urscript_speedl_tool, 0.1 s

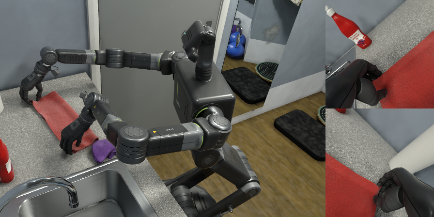R -504 987 1190, 0 100 0, -76 0 -64, 19, tips 16 34 124, 20 71 126, 4 65 126, -13 70 123, -30 70 111. L -271 987 921, 0 100 0, 85 0 53, 23, tips 16 -29 124, 23 -67 127, 4 -67 126, -13 -70 123, -30 -71 111. Base. Camera 1920, 6 64 77, 100 -9 0

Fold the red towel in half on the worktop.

speedl(in_tool([0.000, 0.000, 0.000, 0.00, 0.00, 0.00]), a=5) # right
rq_move(100) # right
set_thumb([-0.003, -0.035, -0.004]) # right
set_index([0.000, 0.000, 0.000]) # right
set_middle([0.002, 0.035, -0.003]) # right
set_ring([0.000, 0.000, 0.000]) # right
set_little([0.000, 0.000, 0.000]) # right
speedl(in_tool([0.000, 0.000, 0.000, 0.00, 0.00, 0.00]), a=5) # left
rq_move(112) # left
set_thumb([0.000, 0.000, 0.000]) # left
set_index([0.000, 0.000, 0.000]) # left
set_middle([0.000, -0.022, -0.001]) # left
set_ring([0.012, -0.016, -0.007]) # left
set_little([0.000, 0.000, 0.000]) # left
set_base([0.000, 0.000, 0.00])
